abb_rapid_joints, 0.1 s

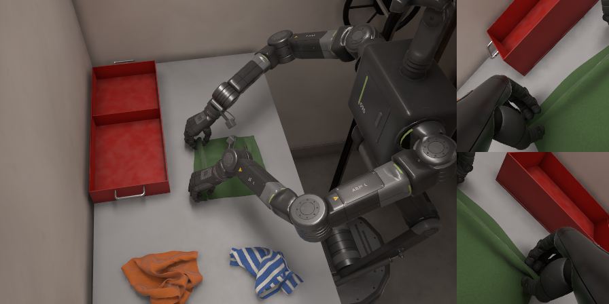R joints 47 46 -61 93 39 -55 38, 540 -234 15, 2 1 -100, 99 16 2, 16, tips 14 28 124, 21 60 126, 4 58 125, -12 58 121, -28 62 110. L joints 71 11 -95 75 38 -58 69, 554 -34 15, 2 0 -100, -98 22 -2, 16, tips 14 -28 125, 21 -60 126, 4 -58 125, -13 -54 121, -28 -60 109. Torso joints 360. Base. Camera 622 759 1234, -12 -61 -79, -98 18 0
T_ROB_R: MoveAbsJ [46.9,46.0,-60.6,93.0,38.8,-55.0,38.2], vmax, fine, tool0;
T_ROB_R: g_MoveTo 15.7;
T_ROB_R: Set_thumb [14.3,28.5,124.0];
T_ROB_R: Set_index [21.4,59.9,125.8];
T_ROB_R: Set_middle [4.3,58.4,125.3];
T_ROB_R: Set_ring [-12.3,58.2,121.5];
T_ROB_R: Set_little [-27.8,61.7,109.6];
T_ROB_L: MoveAbsJ [71.3,11.2,-95.3,75.3,37.7,-57.9,68.6], vmax, fine, tool0;
T_ROB_L: g_MoveTo 15.8;
T_ROB_L: Set_thumb [14.1,-28.3,124.5];
T_ROB_L: Set_index [21.3,-59.9,125.5];
T_ROB_L: Set_middle [4.2,-58.1,125.5];
T_ROB_L: Set_ring [-12.5,-54.4,121.5];
T_ROB_L: Set_little [-27.8,-59.6,109.5];
Set_torso [359.7];
Set_base [0.0,0.0,0.0];

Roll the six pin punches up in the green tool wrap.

T_ROB_R: MoveAbsJ [46.5,46.3,-60.7,93.2,38.7,-55.1,38.4], vmax, fine, tool0;
T_ROB_R: g_MoveTo 7.2;
T_ROB_R: Set_thumb [15.3,32.5,124.0];
T_ROB_R: Set_index [20.6,54.6,124.9];
T_ROB_R: Set_middle [4.3,53.4,125.3];
T_ROB_R: Set_ring [-12.3,53.2,121.5];
T_ROB_R: Set_little [-27.8,55.7,109.6];
T_ROB_L: MoveAbsJ [70.9,11.5,-95.5,75.8,37.1,-58.1,69.2], vmax, fine, tool0;
T_ROB_L: g_MoveTo 6.1;
T_ROB_L: Set_thumb [15.1,-34.3,124.5];
T_ROB_L: Set_index [21.3,-54.9,125.5];
T_ROB_L: Set_middle [4.2,-53.1,125.5];
T_ROB_L: Set_ring [-12.5,-49.4,121.5];
T_ROB_L: Set_little [-27.8,-53.6,109.4];
Set_base [0.0,-0.1,0.0];
